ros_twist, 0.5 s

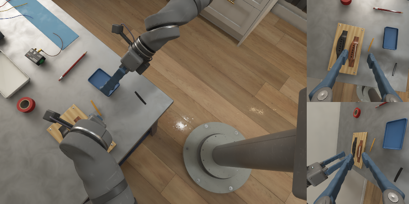R 677 -2 170, 53 58 -62, -1 -73 -69, 26. L 713 136 128, 41 -17 -89, -39 -92 0, 60. Camera 475 172 735, 8 -28 -96, -96 -28 0

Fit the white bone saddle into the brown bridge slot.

finished: true
